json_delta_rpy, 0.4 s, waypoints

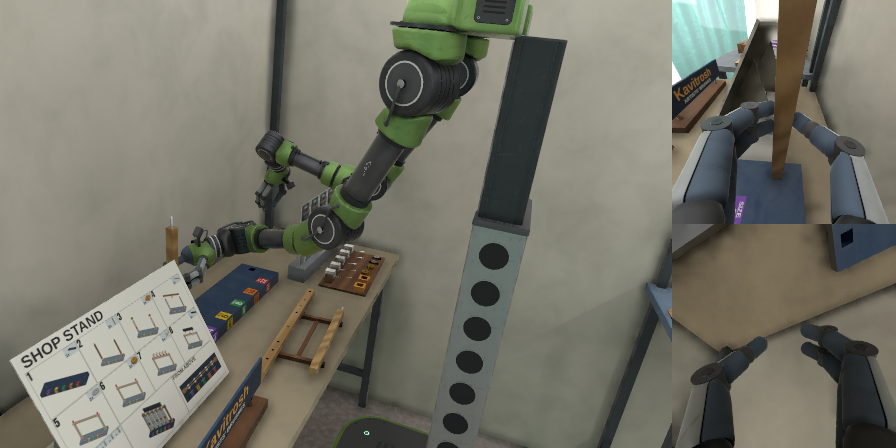R 638 -271 212, 24 -3 -97, 30 95 4, 37, tips 0 -27 145, 12 26 147, -12 26 147. L 594 294 184, -5 98 -21, 100 5 0, 14, tips 0 15 144, 12 -16 146, -12 -16 146. Base. Camera -117 1211 794, 30 -88 -36, -93 -36 10

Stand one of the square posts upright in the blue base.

{"right": {"position": {"x": 0.0, "y": -0.2, "z": -0.2}, "thumb": {"thumb_x": 0.0, "thumb_y": -0.3, "thumb_z": 0.1}, "index": {"index_x": 0.0, "index_y": -0.4, "index_z": 0.1}, "middle": {"middle_x": 0.0, "middle_y": -0.4, "middle_z": 0.1}}, "left": {"position": {"x": -0.5, "y": 0.1, "z": -22.0}, "grip": 0.00, "thumb": {"thumb_x": 0.0, "thumb_y": -17.5, "thumb_z": -7.4}, "index": {"index_x": 0.0, "index_y": 17.3, "index_z": -7.5}, "middle": {"middle_x": 0.0, "middle_y": 17.2, "middle_z": -7.4}}, "base": {"forward": 0.0, "left": -0.1, "turn_left": 0.0}}
